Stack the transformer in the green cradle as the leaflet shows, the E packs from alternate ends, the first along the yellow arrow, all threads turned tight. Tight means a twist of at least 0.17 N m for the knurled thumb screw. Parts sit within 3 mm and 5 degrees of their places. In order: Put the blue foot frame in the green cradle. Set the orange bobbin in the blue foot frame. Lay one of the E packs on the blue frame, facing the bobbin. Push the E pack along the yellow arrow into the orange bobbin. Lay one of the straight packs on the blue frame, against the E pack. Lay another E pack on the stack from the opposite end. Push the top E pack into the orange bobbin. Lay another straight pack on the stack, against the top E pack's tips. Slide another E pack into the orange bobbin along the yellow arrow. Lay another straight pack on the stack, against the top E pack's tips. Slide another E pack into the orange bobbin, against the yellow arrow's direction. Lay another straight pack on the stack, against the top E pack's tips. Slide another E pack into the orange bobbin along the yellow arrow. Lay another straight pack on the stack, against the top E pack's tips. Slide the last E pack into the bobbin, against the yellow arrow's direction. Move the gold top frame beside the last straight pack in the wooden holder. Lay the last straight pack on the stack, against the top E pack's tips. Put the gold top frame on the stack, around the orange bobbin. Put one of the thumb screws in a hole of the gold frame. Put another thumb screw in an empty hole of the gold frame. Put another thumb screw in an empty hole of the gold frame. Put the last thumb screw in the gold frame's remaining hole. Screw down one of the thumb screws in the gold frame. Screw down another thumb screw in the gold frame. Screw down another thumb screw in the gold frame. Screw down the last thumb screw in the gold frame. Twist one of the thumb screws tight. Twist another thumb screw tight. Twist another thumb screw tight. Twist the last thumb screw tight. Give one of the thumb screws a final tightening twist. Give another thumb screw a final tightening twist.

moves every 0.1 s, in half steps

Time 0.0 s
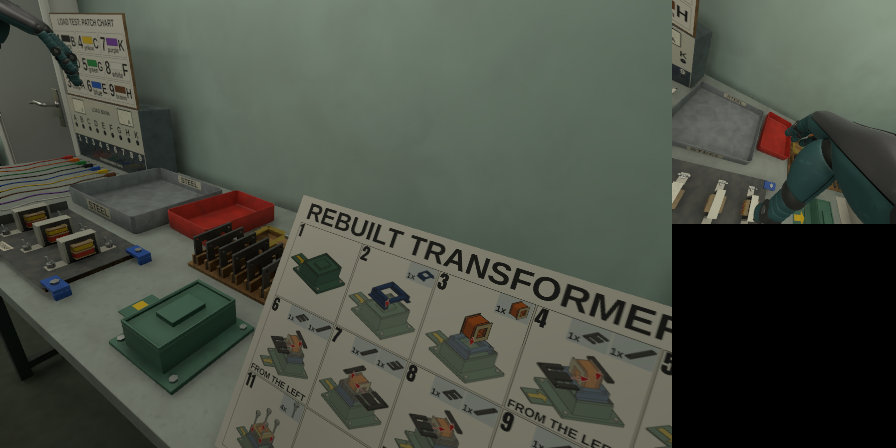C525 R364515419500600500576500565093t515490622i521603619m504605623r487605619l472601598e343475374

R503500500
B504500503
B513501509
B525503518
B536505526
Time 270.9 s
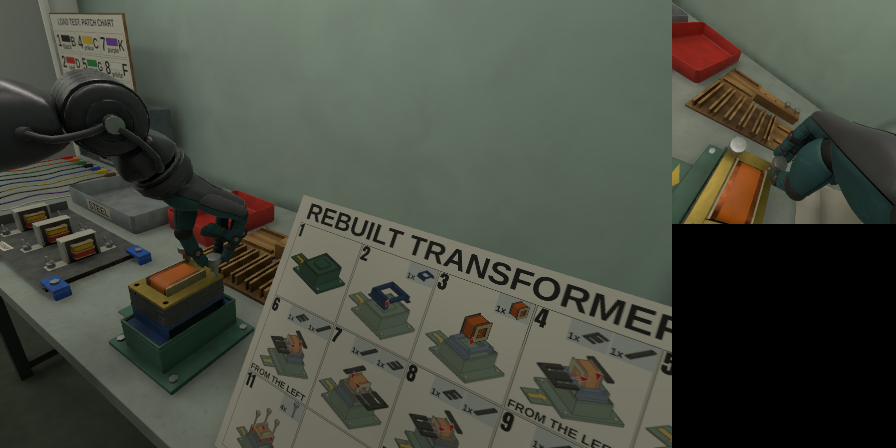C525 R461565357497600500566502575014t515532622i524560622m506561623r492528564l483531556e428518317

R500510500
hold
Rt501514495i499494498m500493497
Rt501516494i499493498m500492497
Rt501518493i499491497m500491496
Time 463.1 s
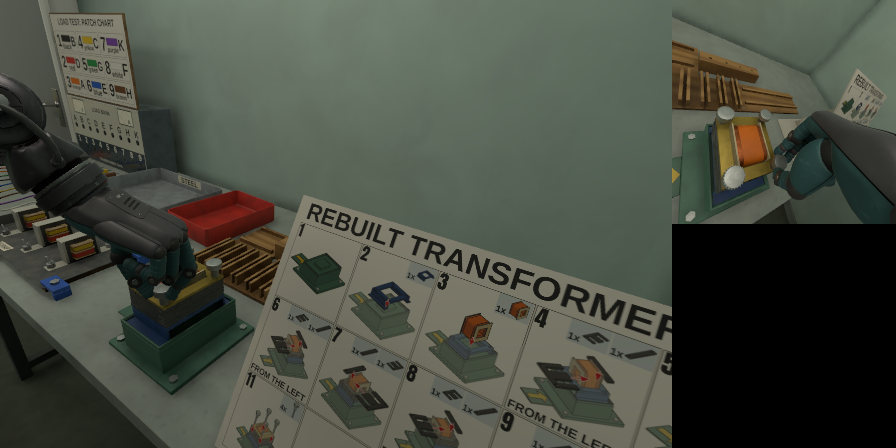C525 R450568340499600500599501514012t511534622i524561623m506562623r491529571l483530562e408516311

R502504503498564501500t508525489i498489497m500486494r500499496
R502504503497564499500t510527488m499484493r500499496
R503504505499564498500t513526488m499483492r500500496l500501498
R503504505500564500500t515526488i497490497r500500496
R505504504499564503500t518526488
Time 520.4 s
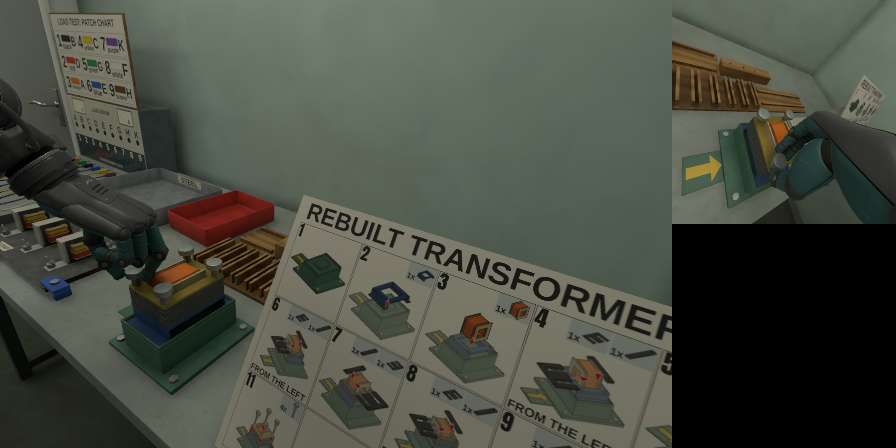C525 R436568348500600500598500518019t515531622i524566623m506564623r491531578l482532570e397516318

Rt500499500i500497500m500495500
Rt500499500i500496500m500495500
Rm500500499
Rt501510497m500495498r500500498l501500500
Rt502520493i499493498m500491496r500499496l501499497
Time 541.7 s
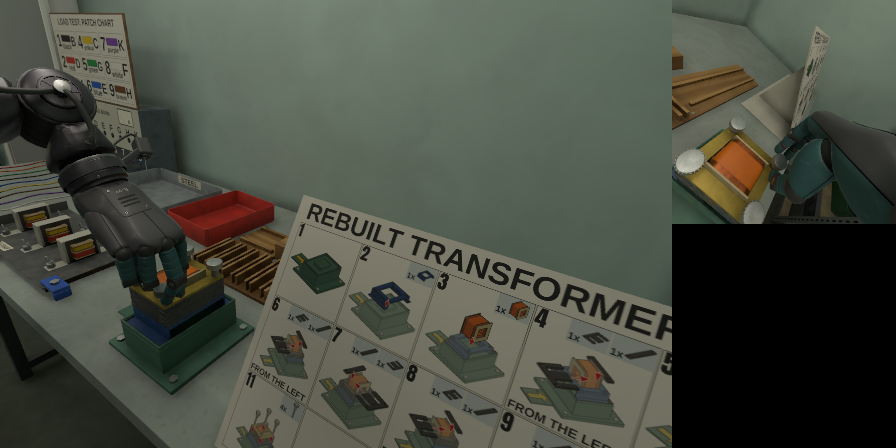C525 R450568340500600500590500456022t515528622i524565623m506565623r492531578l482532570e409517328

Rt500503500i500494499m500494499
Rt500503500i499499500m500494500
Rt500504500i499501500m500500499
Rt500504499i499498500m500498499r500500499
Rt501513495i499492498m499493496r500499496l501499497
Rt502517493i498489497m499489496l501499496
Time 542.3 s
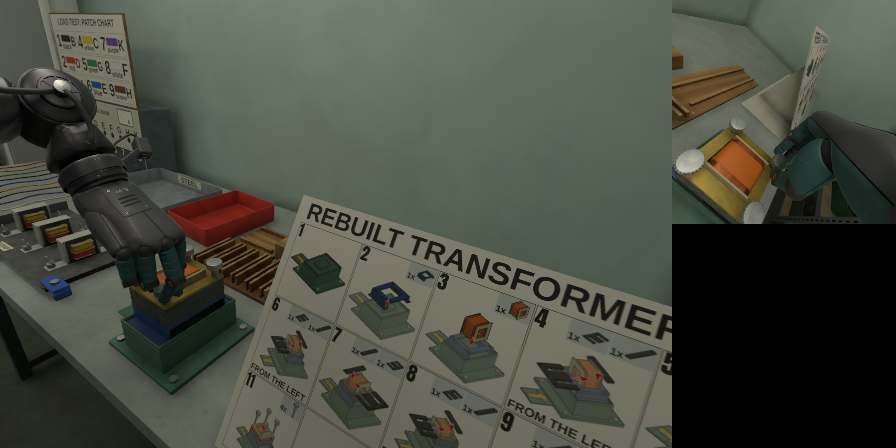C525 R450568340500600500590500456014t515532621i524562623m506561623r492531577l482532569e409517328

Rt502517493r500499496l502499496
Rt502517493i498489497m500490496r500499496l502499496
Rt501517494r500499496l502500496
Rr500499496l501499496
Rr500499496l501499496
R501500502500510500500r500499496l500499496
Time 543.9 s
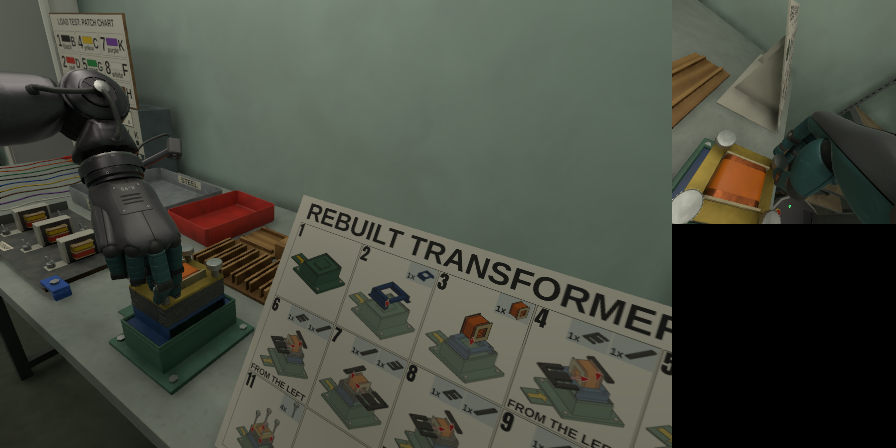C525 R450568340500600500570500429012t511533621i525560622m506560623r492529564l483531557e414517336

R500500500t508524489m500486493r499500498
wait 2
Rt509524489
R503500501500504500500
R503500501500520500500
R501500502500534500500
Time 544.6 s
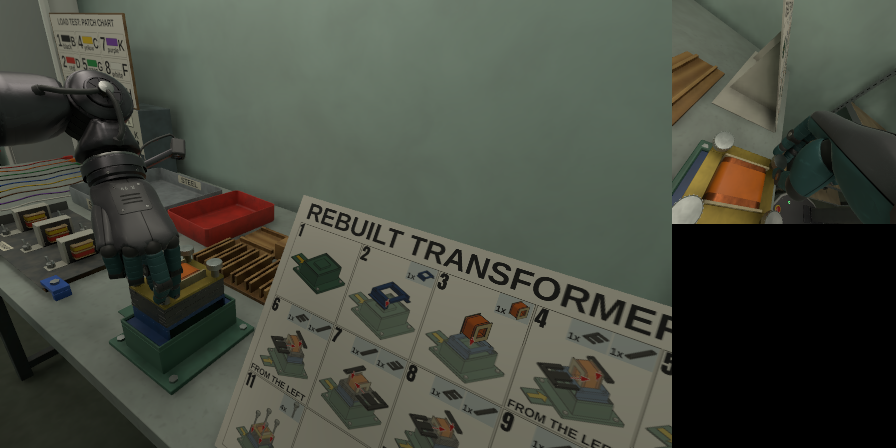C525 R450568340500600500568500426012t512533621i525560622m507561623r492529564l483531557e415517338

R501500502500526500500t511524489m498485493
hold
hold
Rt514524489
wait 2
R499500498
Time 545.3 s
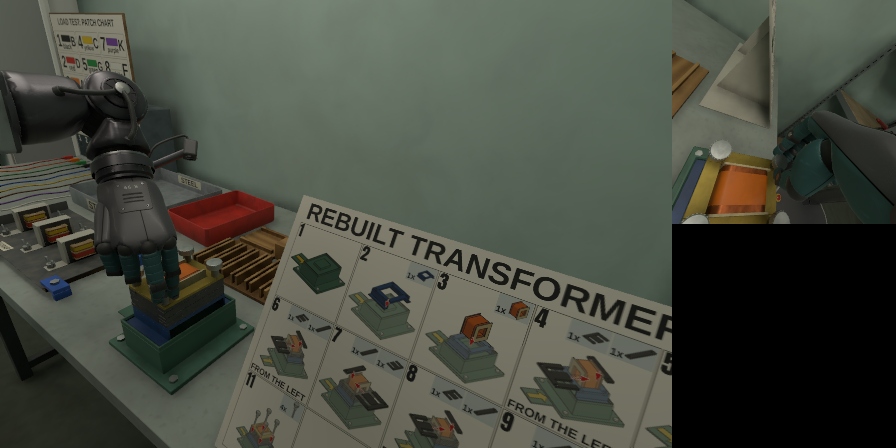C525 R450568340500600500557500418012t511534621i525560622m507561623r492529564l483531557e417517340

Rt515524489i496487496
hold
hold
R502500499501518502500
R502500499501534502500
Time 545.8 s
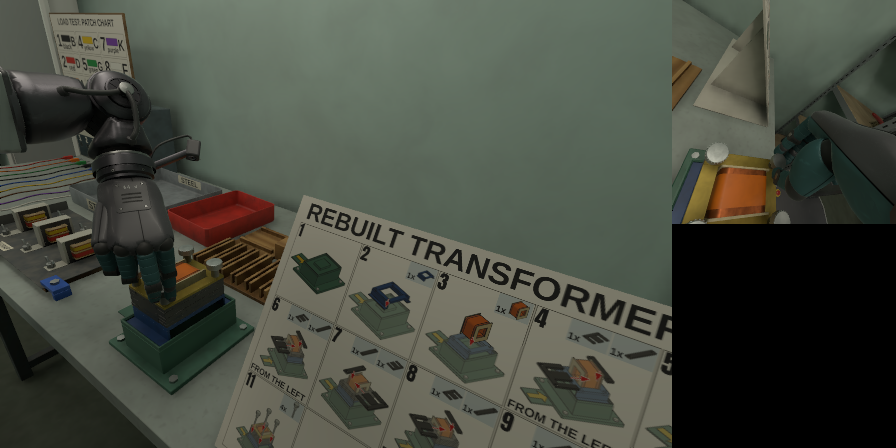C525 R450568340499600500552500415012t513533621i524561623m506558622r492529564l483531557e418517341

R504500502500526500500t514525488i497485495m499488494
R504500502
hold
hold
Rt508513495i498492498m500494497r500500499
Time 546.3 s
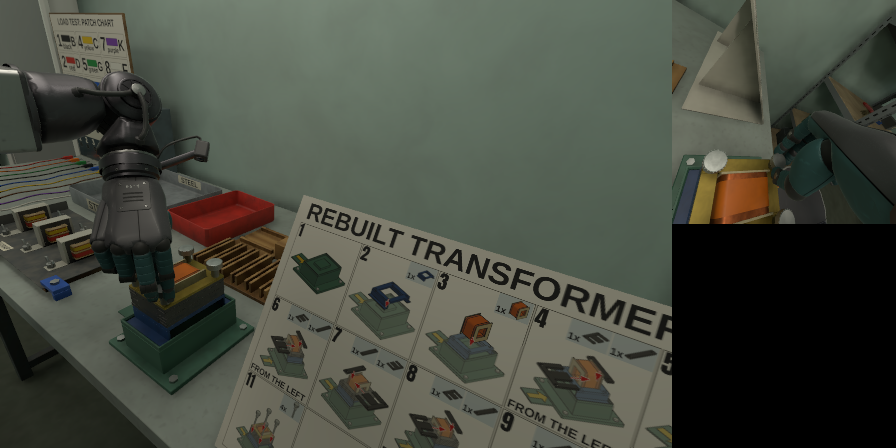C525 R450568340499600500543500410011t514533621i524562623m506558622r492529564l483531557e420517343

Rt499500500i500499500m500501500r500501500l500501500
Rt499499500i500499500r499500500l499500500
Rt499499500i500500499m500501500r499500500l500499500
Rt500499500m500501500r500499500l500499500
Ri500501500m500502500l501500500
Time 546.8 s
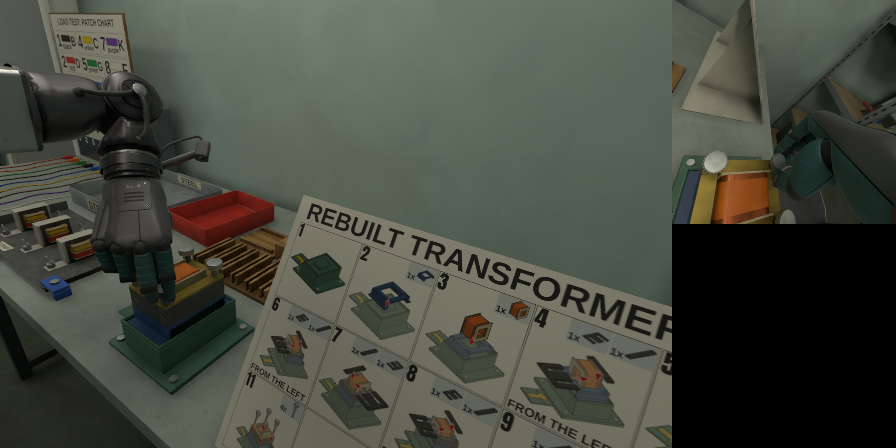C525 R450568340499600500542500409015t512531621i524564622m506560622r492528565l482530556e421517343

Rt501495500i500505500m500506500l501500501
Rt502492500i499509500m500511500r500501505l500501505
Rt503491500i499507500r500501506l501499507
Rt504491501i500503500m500505500l500501507
Rt504492501i500499500r500502508
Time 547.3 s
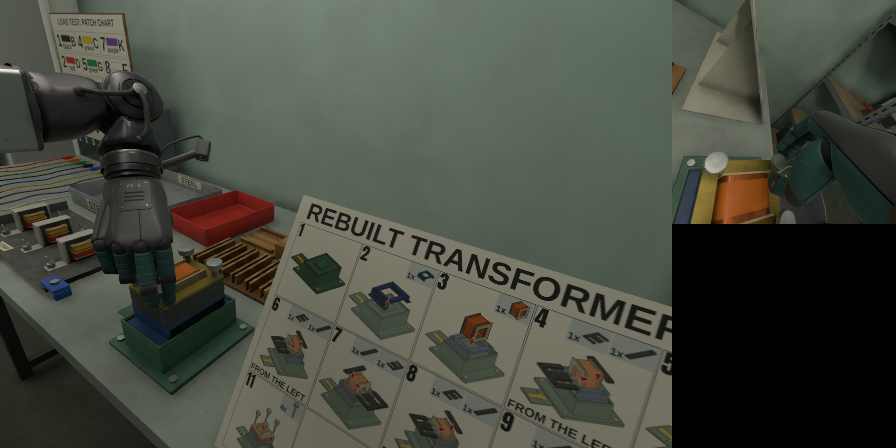C525 R450568340500600500543500409032t515524621i524571623m506571622r492529571l482531563e421517343

Rt503495501l500501503
Rt502497501r499502505l500501502
Rr499501503l500501506
Rt500500501
Rr500500501l500501505
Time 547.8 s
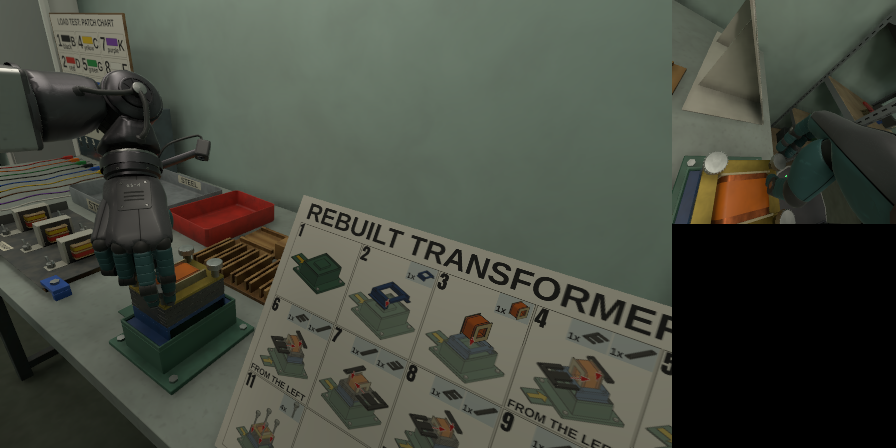C525 R450567340500600500543501409033t517522622i524570623m506570622r491531578l482532570e421517343

Rt500501501
Rt499501501m501500501
Rt499502501
R500502500500496500500
R502500499500480500500t499503500
R502498499498460501500t498502500
R502498499498436501500
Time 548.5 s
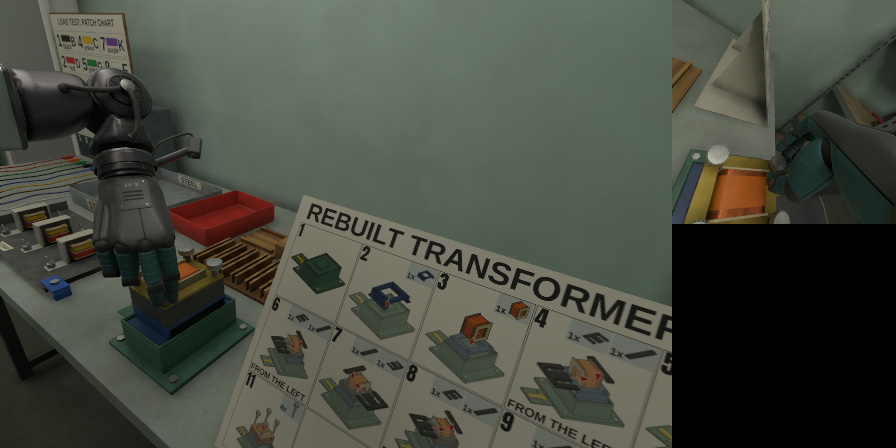C525 R450567340499600500556501417030t516525623i524570623m507570623r491531579l482532570e418516340

R501500502500420500500t499501499
R500504500501432497500t500500499
R500506500501454497500
R502504499500476500500
R502500499
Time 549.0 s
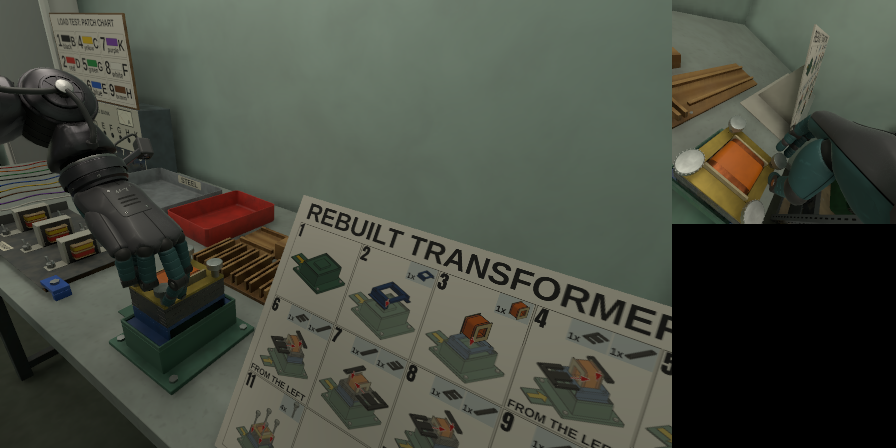C525 R450568340499600499590500456030t515525622i524570623m507570623r491531579l482532570e409517328

hold
hold
Rt500502500i500501500m500498500
Rt500505500i500498500m500494500
hold
Rt500505500m500494500
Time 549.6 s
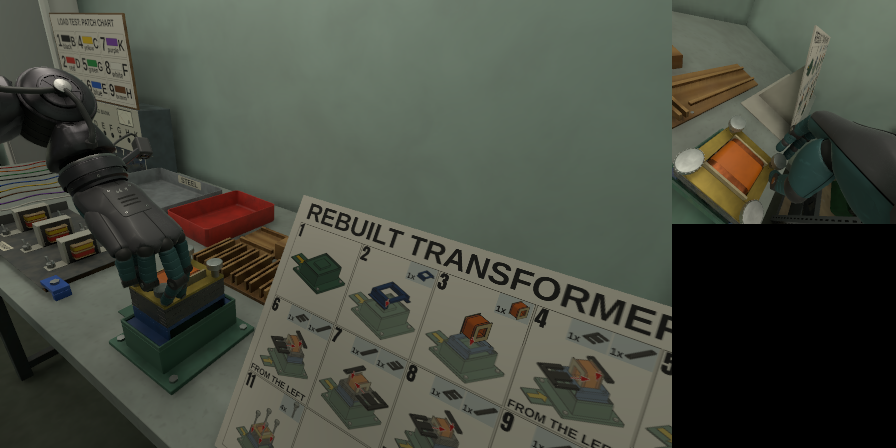C525 R450568340499600500590501456024t515529622i524569623m507566623r491531579l482532570e409517328

Rt500504500i500497500m500494500
Rt500504500m500494500
Rt500504500m500496499
Rt500499500i500497500m499500499
hold
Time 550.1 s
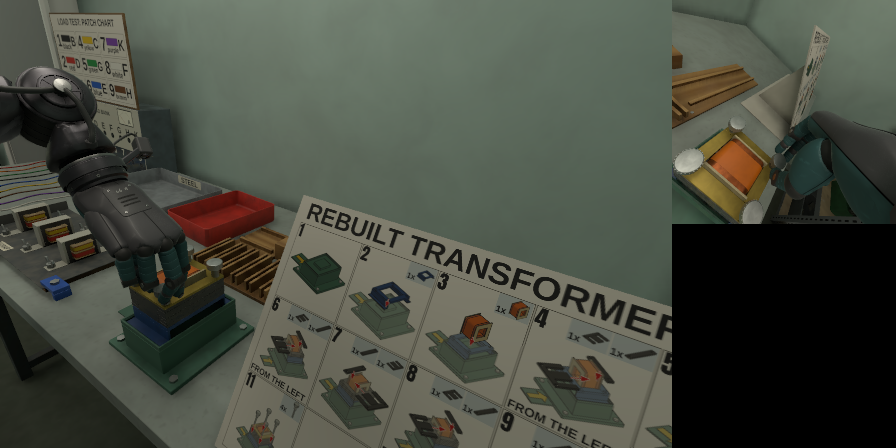C525 R450568340499600500590501456017t515531622i524566623m507562624r491531579l482532570e409516328

Ri500497500
Ri500497500m500499500
Rt501507498i500498500m500497499
Rt502522492i498491498m500490496r500499496l501499498
Rt504532485i498485495m499484492l501499496
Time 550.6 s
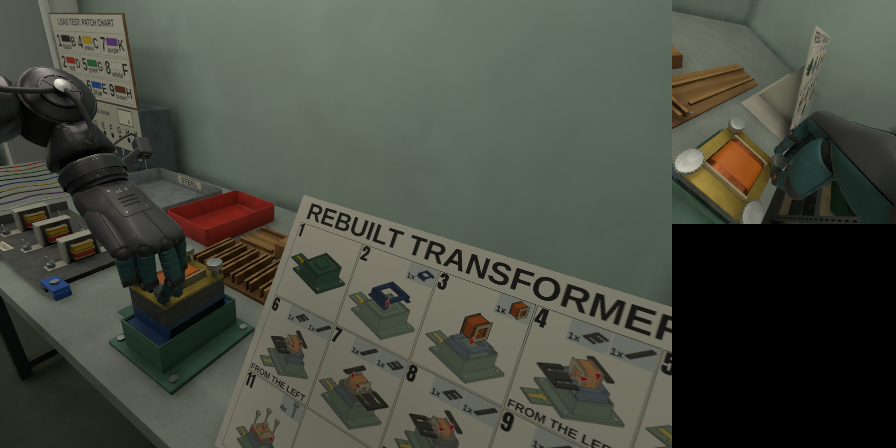C525 R450568340499600500590501456014t515533622i523563623m506561623r491531577l482532569e409517328

Rt504531484i497484494m499484492r500499496l502499496
Rt504531484i498483494m499484492r500499496l502499496
Rt504527487i497485495m500487494r500499496l501500496
Rt504526488i498485496m500488495r500499496l501499496
Rt505529485i497483495m500486493r500499496l501499496
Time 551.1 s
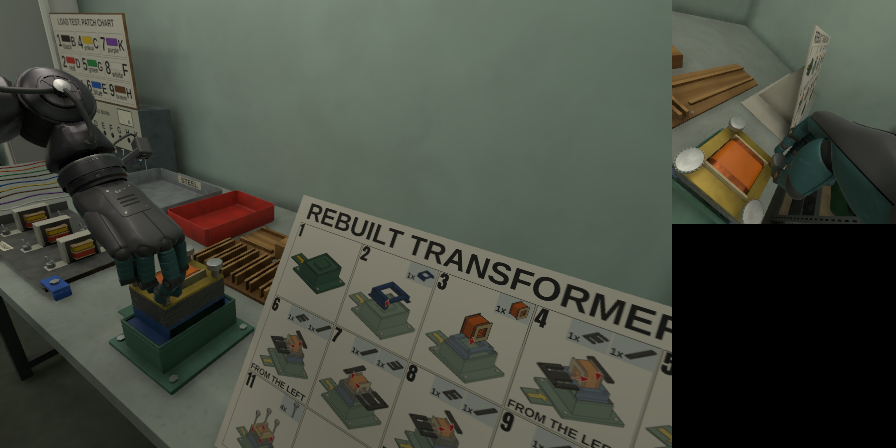C525 R450568340499600500590501456012t514534621i524563623m505559622r491529572l484531562e409517328

R503500501500504500500t504526488i498485496m500488495r500499496l501500496
R503500501500520500500t505530485i497483495m500486493r500499496l500500497
R503500501500532500500t505533482i496481493m500485492r500499496
R503500501500524500500t506535481m500484492r500500496l500500498
R503500501r500500496
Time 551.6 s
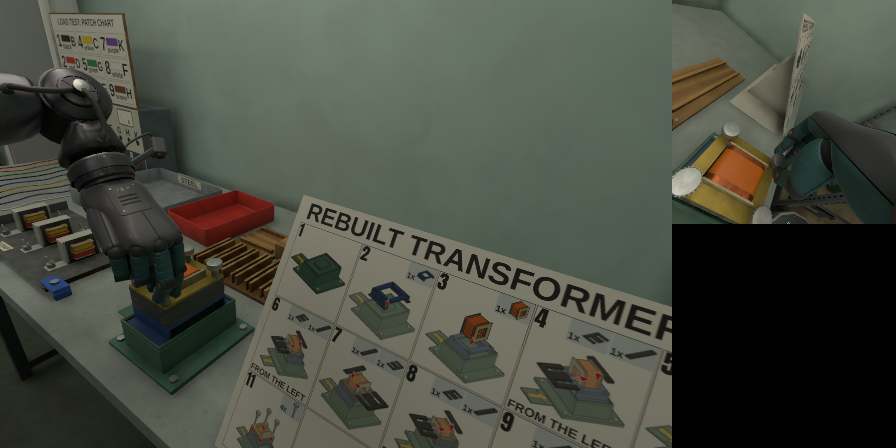C525 R450568340499600500581500442011t512535621i524562622m505559622r492528567l484530558e411517332

Rt507528486i498485495m501488494r500500496
hold
R503500501500504500500t508533482i497482494m500485492r500500497l500501500
R503500501500520500500t507530485i496484495m500486493
R501500502500534500500t508533482i496483494m500484492
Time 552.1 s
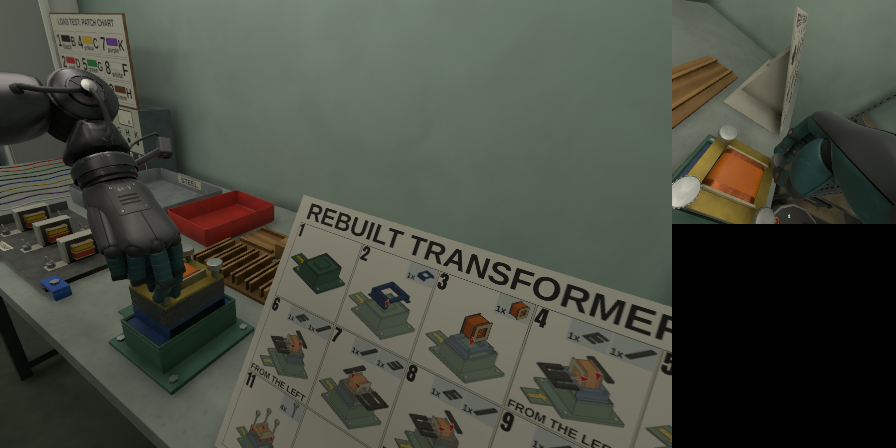C525 R450568340500600500575500434011t512535621i524562622m506560622r492528565l483531556e412517334

R501500502500524500500t509535480i496482493m499483491r500501498
Rt510534481
R502502503500502500500i497482494
hold
Rt511535480m496482490
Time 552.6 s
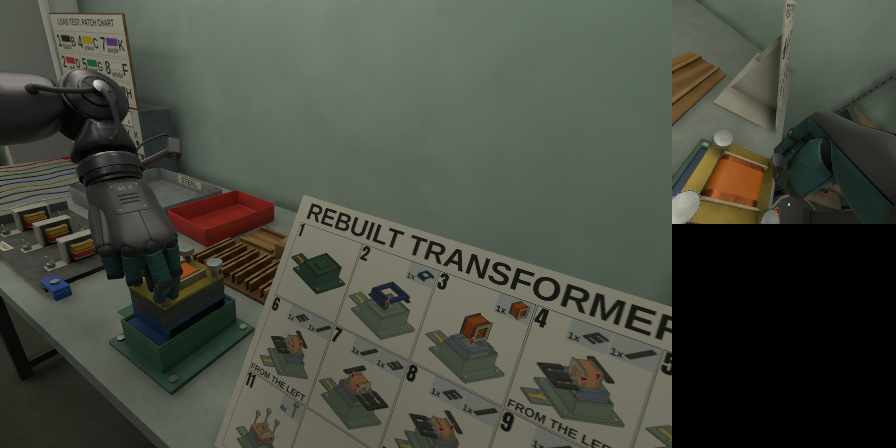C525 R450568340500600500569500428011t512535621i524562622m509560622r492529564l483531556e414517336

R504500502501502502500
R504500502501518502500
R504502502500534500500
R504500502500526500500
R502500503
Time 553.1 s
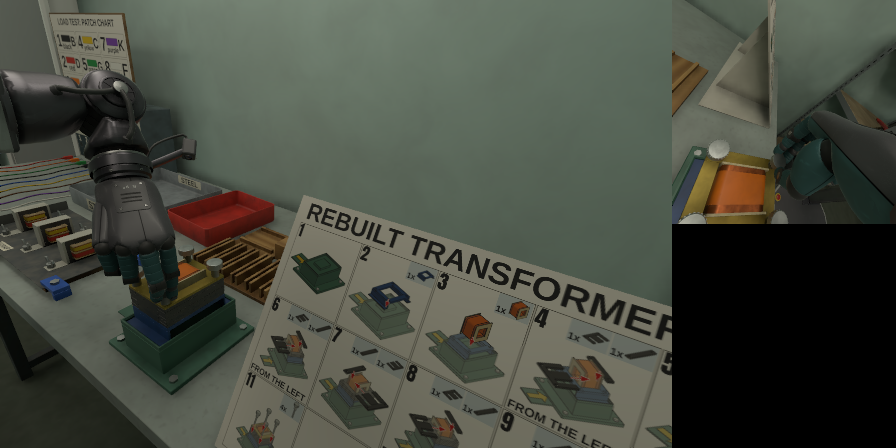C525 R450568340500600500556500417010t510535621i525561622m508560622r492529564l483531556e417517340

Rt515535480
hold
Rt512527487i497486495m498486493
Rt504510497i499495499m499495498r500500499
Rt499500500i500501500m500501500r500500499l501500500
Rt500499500r499500500l500500499
Ri499501500r499500500l499500500
Rt501499500i500501500m500500499r500500499l500500501
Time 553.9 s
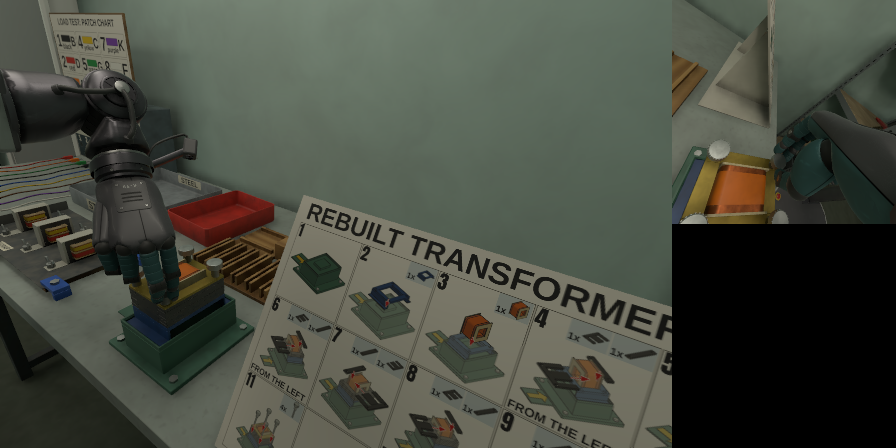C525 R450568340499600500556500417015t509533621i525564623m508562623r491529564l483531555e417517340

Rt501497500i500503500m500502500r500500501
Rt503491500i500508500m500507500r500500503l500500502
Rt504491500i499509500m499509500r500499506l500500505
Rt504494500i499506500r500502509l500500508
Rm499503500r500502509l500500510
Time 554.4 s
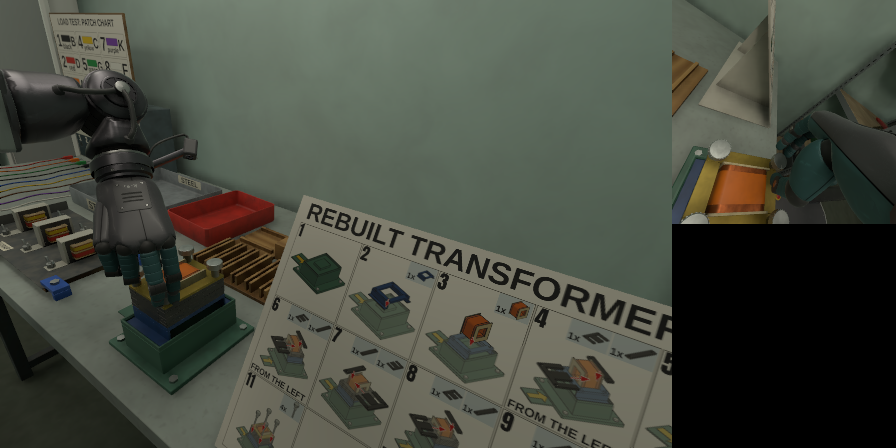C525 R450568340499600500556500417031t512525621i524572623m507571622r492529572l483531562e417517340

Rt503499501i499499500m499500500r500503507l499501507
Rt504499501i499498500l499501506
Rr500501502l500501504
R503502501t505499501l500501503
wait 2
R503498501500482500500t505499501l500500501
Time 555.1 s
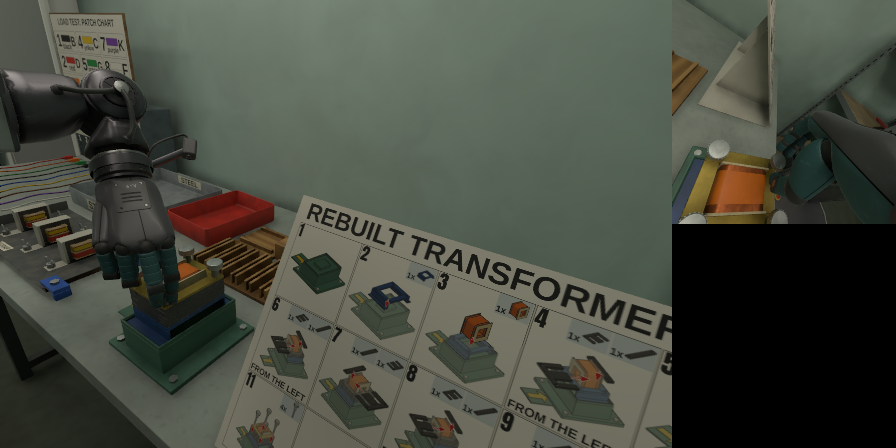C525 R450568340499600500556501417030t513525622i523570623m506571622r492532578l482533570e417517340

R503496501500458500500
R502498499500436500500t505499501
R501500497500422500500t499500500
R501502497500434500500
R501504497502456499500t497501499
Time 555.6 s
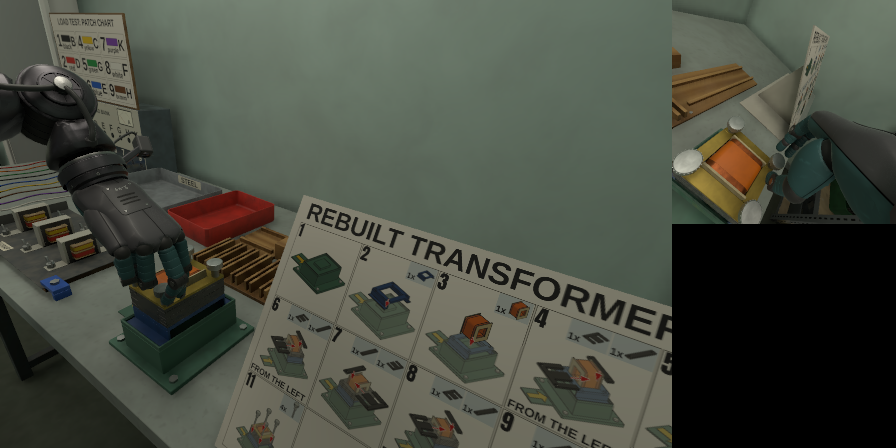C525 R450567340499600499592501460031t517525623i523570623m506571622r492532578l482532570e409516327

R502504499502478499500
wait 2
R502500499500500500500
hold
Rt500501500i500501500
Rt500505500i500497500m500496500
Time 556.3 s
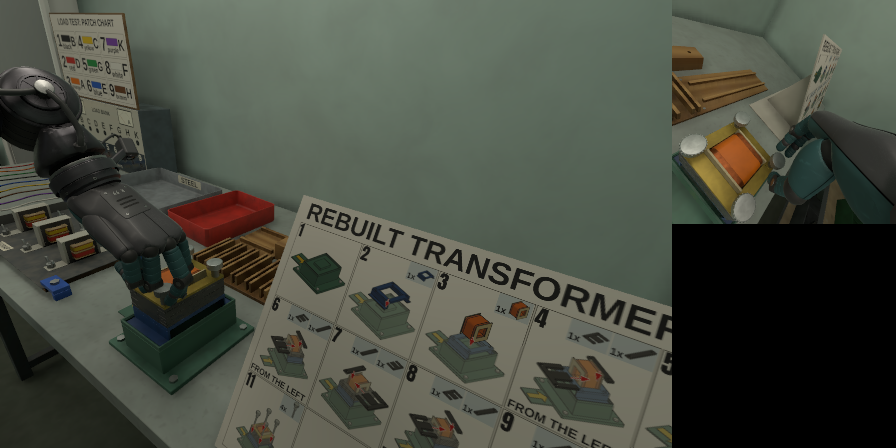C525 R450568339499600500595501470030t515526622i523571623m506571622r492532578l482532570e408516324

hold
hold
Rt499504500i500497500m500496500
Rt499504500i500497500
Rm500496500
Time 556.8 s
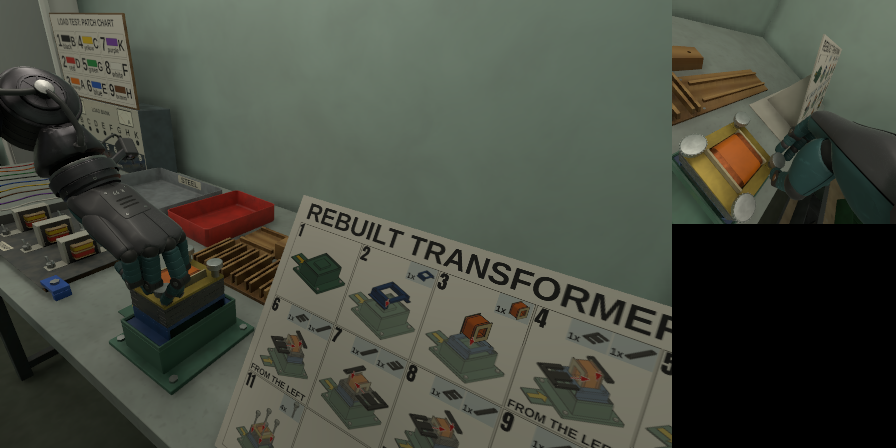C525 R450568339499600500595501469018t515532622i523566623m506564622r492532578l482532570e408516324

Rt500499500i500497500m500496500
Ri500497500
Ri500501500m500496500
Rm500496501
hold
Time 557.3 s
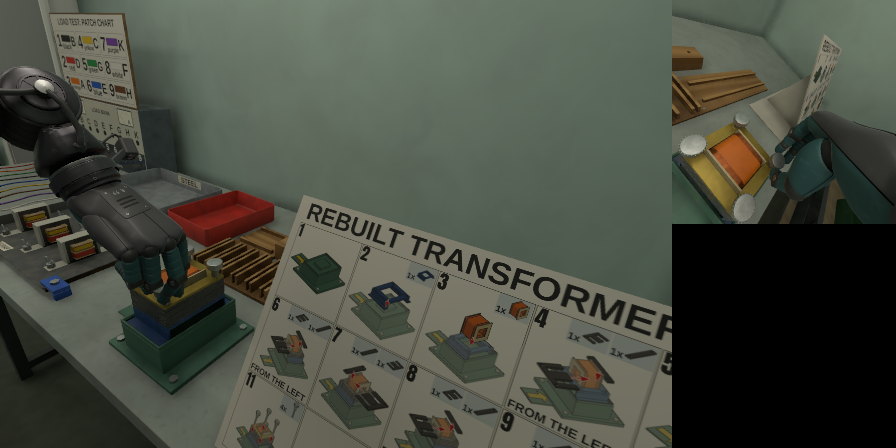C525 R450568339499600500595501469017t515530622i523566623m506559623r492532578l482532570e408516324

hold
Rt501508498i500496500m500497498r500499499l501500499
Rt501513496i499494499m500495497r500499496l501499496
Rl502499496
Rt501514495i499493498m500493497r500499496l502499496
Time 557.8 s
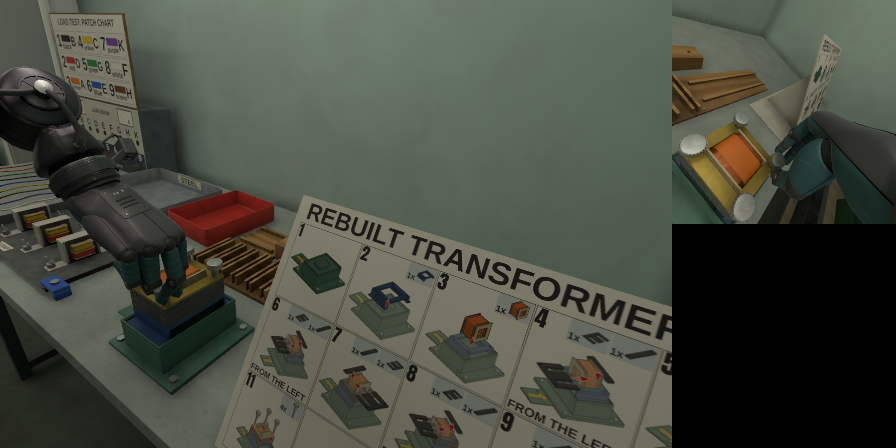C525 R450568339499600500595501469013t515533621i523564623m506558623r492530575l483531566e408517324

Rt502516494i499492498m500492496r500499496l502500496
Rt502518493i499490498m500491496r500499496l501499496
Ri499491498r500499496l501499496
Rt503520492i499489498m499490496r500499496l500499496
R502500503500504500500t503524490i498487497m499489495r500499496
R502500503500524500500t504525489i498487496m499488494r500499496l500500497
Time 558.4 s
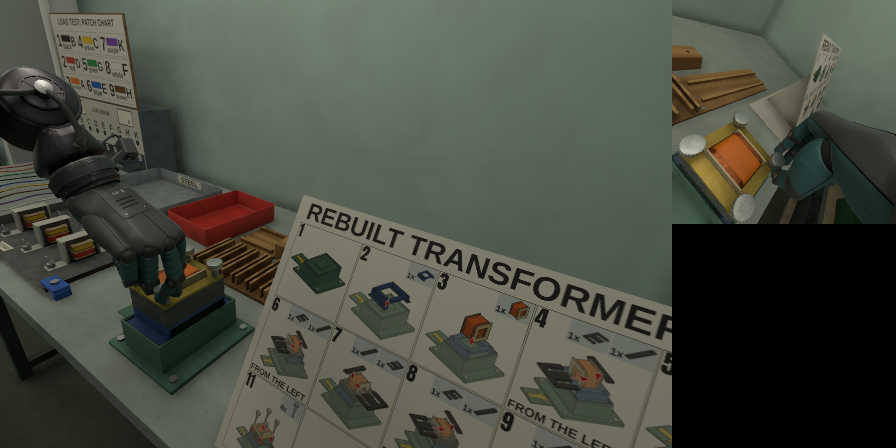C525 R450568339499600500595500468011t515534621i524564623m506557622r492529569l483530560e408517324

R502500503500540500500t504527488i498485496m499488494r500499496
R502500503500528500500r500500496l501501498
R501500502500510500500
hold
Rt507523490i497488497m499489495r499500497
Rt507519493i498490498m499491497
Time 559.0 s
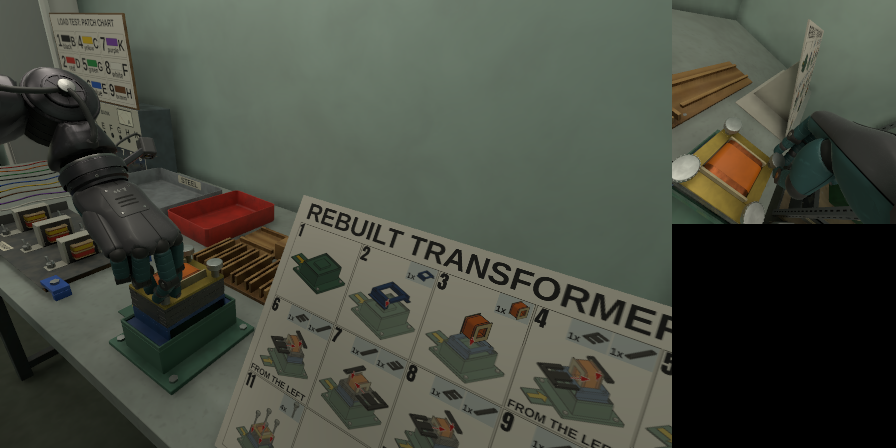C525 R450568339500600500587500451010t512534621i524563623m506556622r492528565l484531557e410517329

hold
R501500502500514500500t508523490i498488497m500491496
R502502503500536500500t508526488i497486496m500491495
R502502503500536500500t508527487m500491495l500500501
R502500503498520501500t510526488i496485496
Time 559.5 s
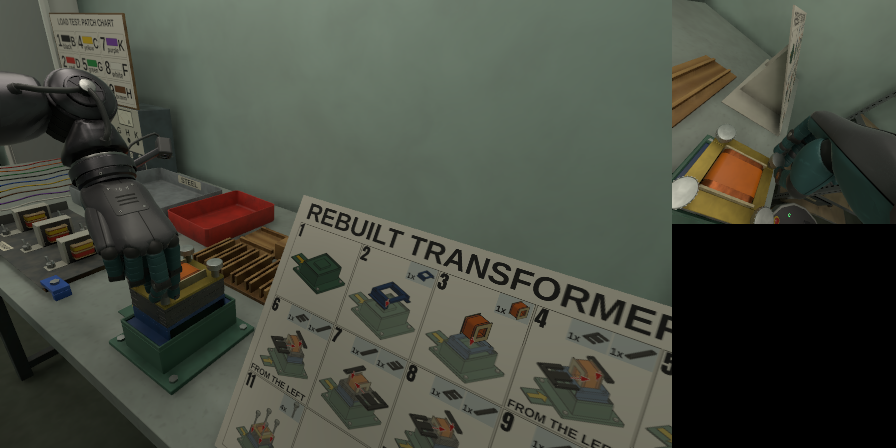C525 R450568340500600500575500434008t511536621i525563623m505555622r492528564l483531556e412517334

R503500501
hold
hold
R501502502500524500500t512526487
R502502503500542500500
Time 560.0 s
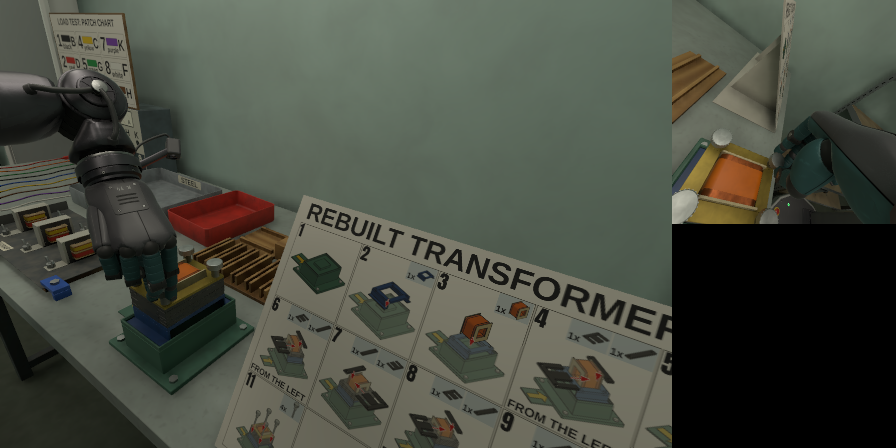C525 R449568339500600500566500425007t511536621i524562623m505553621r492528564l483531557e414517336

R502500503500530500500
R504500502500512500500t514526487i497484495m500493496
hold
hold
R504500502501524502500t515525487m500494497
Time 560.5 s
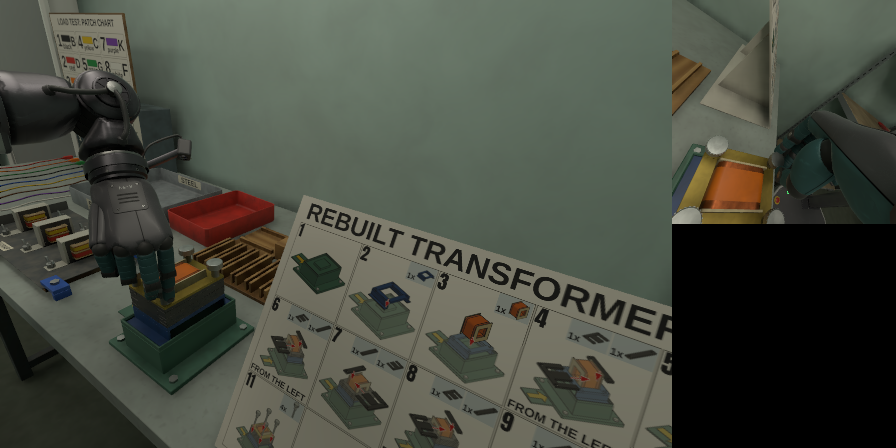C525 R449568339500600500557500418005t511537620i524563623m506551620r492528564l483531557e416517339

R505500504501544502500
R507500503500532500500t516525488i497482495m500498500
R507500503
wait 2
Rt513519491i498486496m500499499
Rt505507498i499495499r500500499l501500500
Rt500499500i500501500m500501500r500500499l501500500
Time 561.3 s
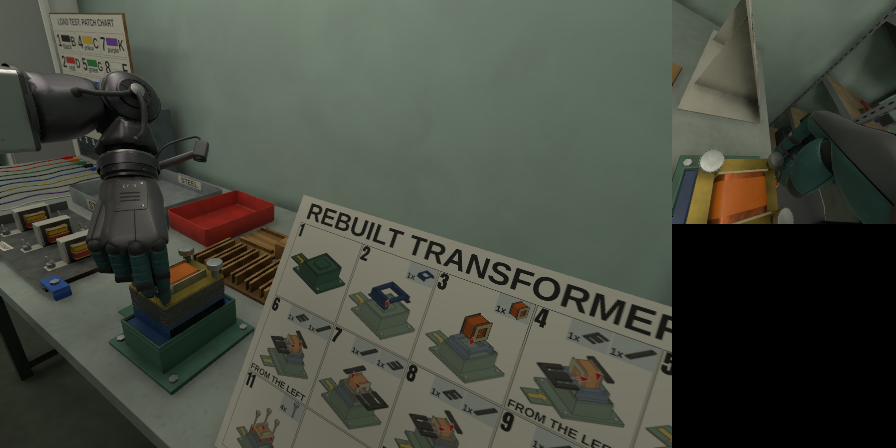C525 R449568340500600500541500409005t509537621i523563623m506551620r492528564l483531556e420517343

Rr499500500l500500501
Ri500501500m500502500r499500500l500500501
Rt502500500i500501500r499500500
Rt502498500i500503500m500504501r500500499
Rt504493500i500509500m500512501r501500503l501500504
Rt506488500i500510499m501519502r500501506l500500505
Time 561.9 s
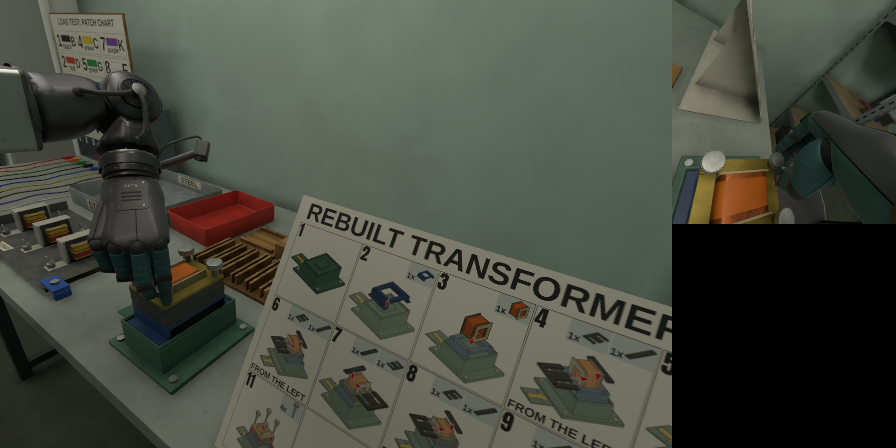C525 R449568340500600500541500409017t511532621i523570623m505558621r492528566l482531558e421517343

Rt505489501i500506500m501522502l500501510
Rt503495501i500501500m501512501l500501506
Rt502497501i500497500m500502501r500502505
Rt501499501i500496500m500497500r500502505l500501502
Rr500501503l500501502
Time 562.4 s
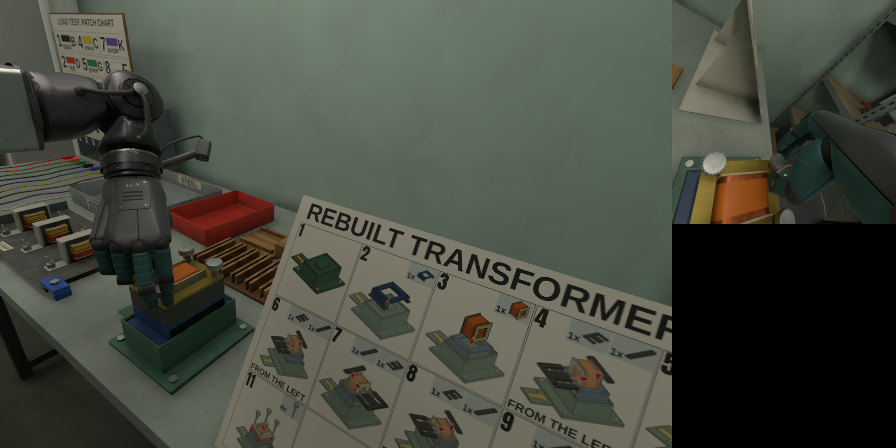C525 R450567340500600500541500409031t515525622i523571623m506571623r491531575l482532565e421517343

Rt501499501m500498500r500501504l500501505
hold
Rl500500504
hold
R501496502
R501486502500498500500
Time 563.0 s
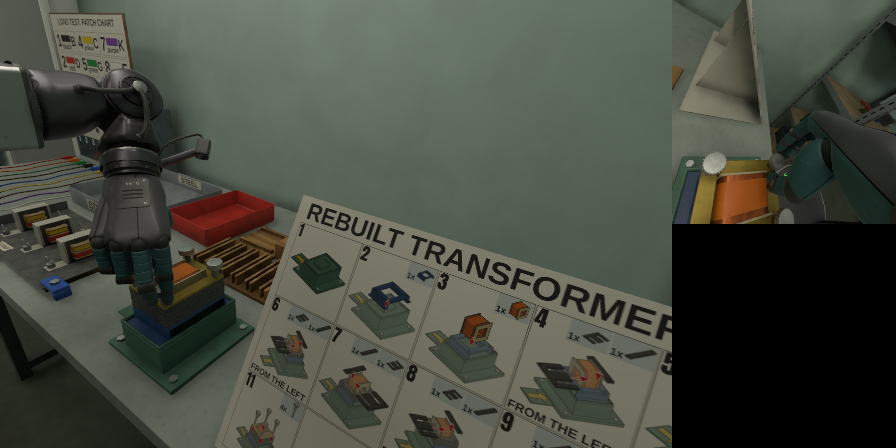C525 R450566340499600500541500409031t516524622i523570623m506570623r491532579l482532570e421516343

R501478509500478500500
R500472523500448500500t499501500
R498476539500424500500
R495490550500410500500
R495498557502402499500
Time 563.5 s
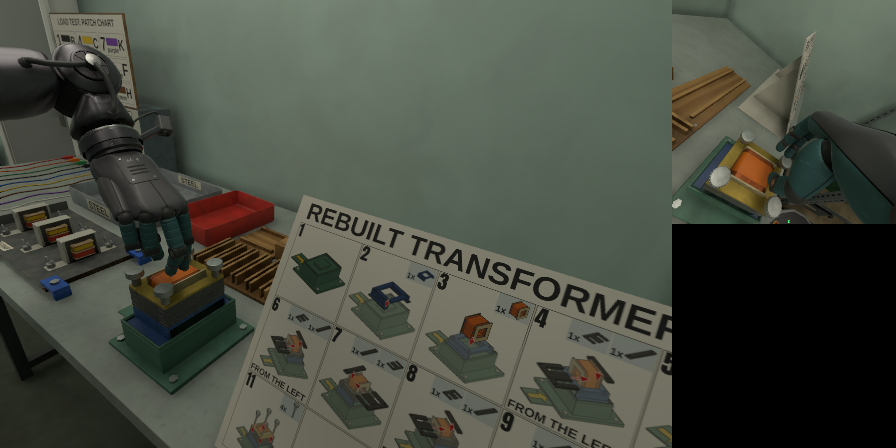C525 R449562350499600499587501451030t515525622i523570623m506570623r491532579l482532570e411511340

R493500558502400499500
R495502557502400499500
R495504557502400499500
R496512547502414499500
R498524532503434501500
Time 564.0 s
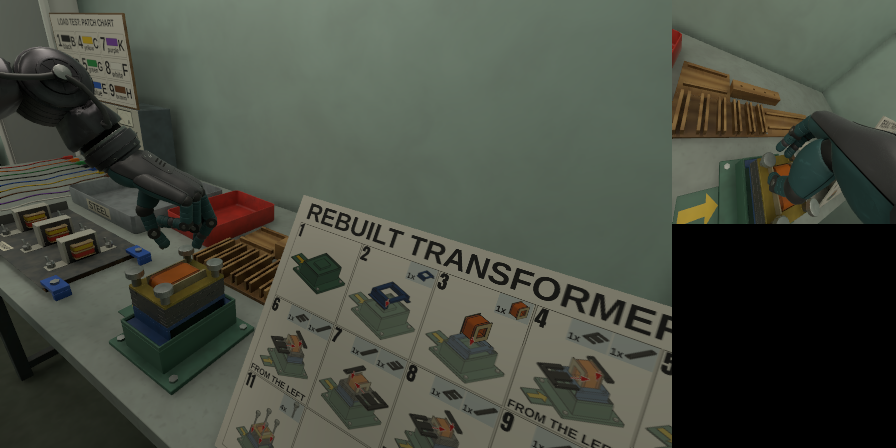C525 R447563364500600498594501535030t515525622i523570623m506570623r491532579l482532570e408512331

R502528518503458501500
R501522506
R501514502503496501500
hold
R502502499
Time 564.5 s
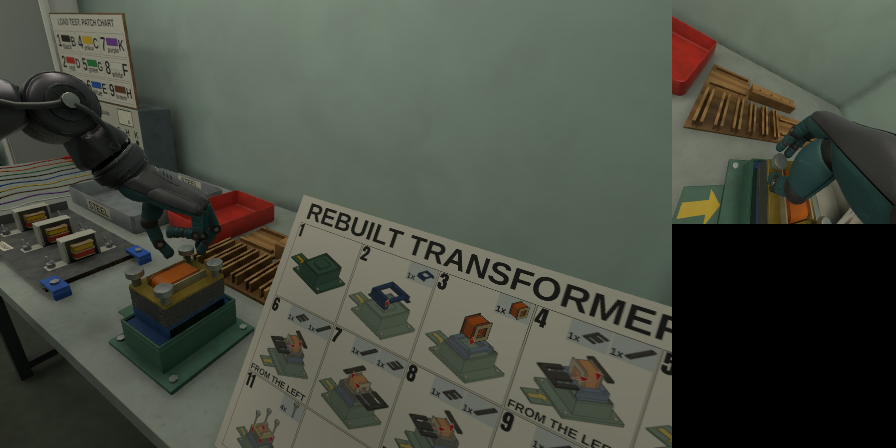C525 R447567365500600500588500548030t515525622i523570623m506570623r491532579l482532570e410516328

hold
Rt500501500i500498500
Rt500505500i500495500m500497500
Rt500506500i500494500m500495500
Rt500506500i500494500
Rt500505500i500493499m500495500
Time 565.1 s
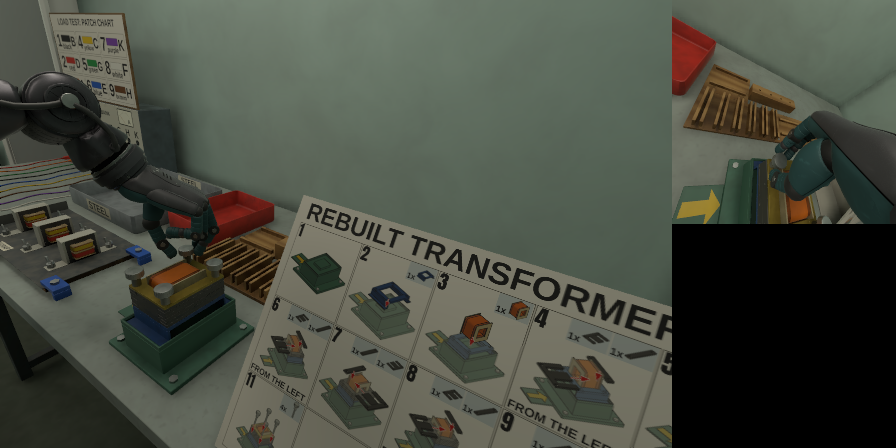C525 R447568365500600500588500547020t515530622i523565623m506566623r491532579l482532570e410517328

Rt500505500i500498500m500495500
Rt500505500m500495500
Rt500502499i500497500m500499500r500500499
Rt501512495i499491498m500495497r500499497l501500498
Rt502519491i498487497m500491495r500499496l502499496
Rr500499496
Rt502518493r500499496l502499496
Rr500499496l501499496
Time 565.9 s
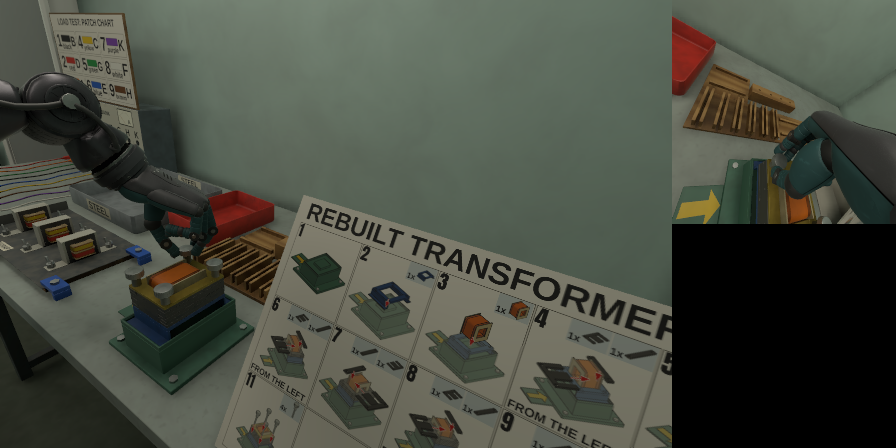C525 R447568365500600500588500547013t515534622i524562623m507562622r492530575l483531566e410517328

Rm499492497r500499496l501499496
Rt503520492i498488497m499491497r500499496l501499496
Rt503521491i498487496m499490496r500499496l501500496
R500500500500522500500t503518493i498489497m500492497r500499496
R500500500500556500500t503520492i498488497r500499496
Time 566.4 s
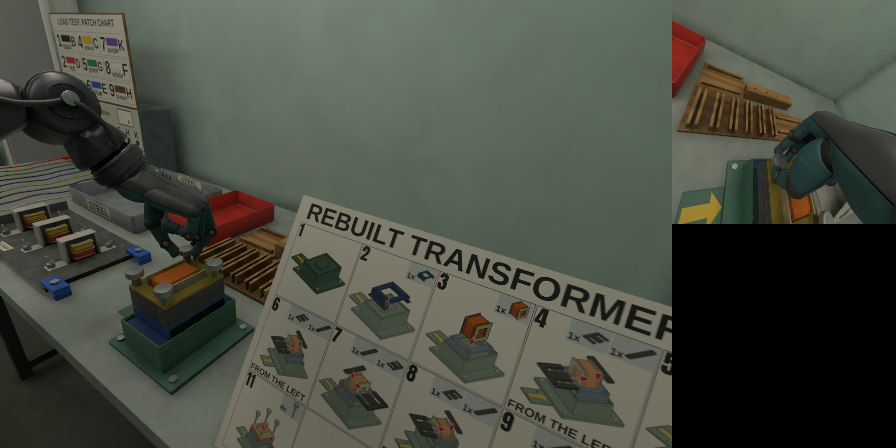C525 R447568365500600500593500536013t514534622i524562623m506562622r492529569l484530559e409517329

R501500502500554500500t503518493r500499496l500501498
R503500501499526498500t505520492i498487497m499490496r500500496
R502500499t507521491m499489495r500500496
Rt508524490i497488497m499488495l500500499
Rt509526488i497487496m500487494r500500497
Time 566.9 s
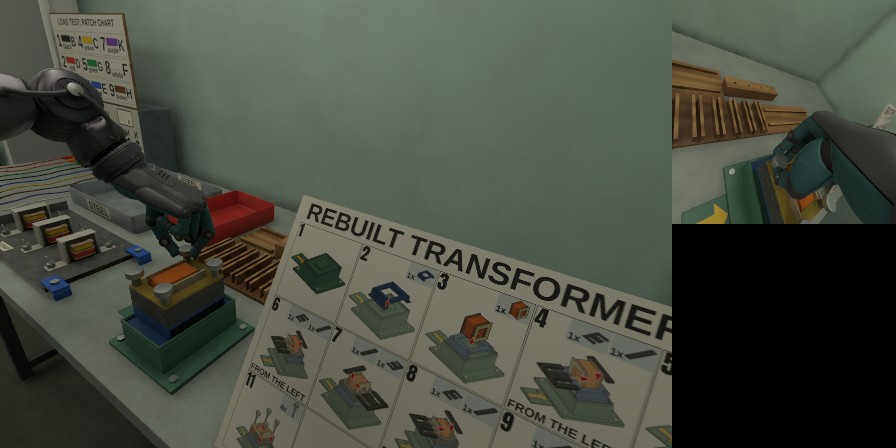C525 R447568366500600500598500518012t512534621i524561623m506562622r492528565l483531557e407517335

R502500499499512503500
R502500499499530503500i497486496
R502500499500530500500t509525488
hold
R502500499500504500500
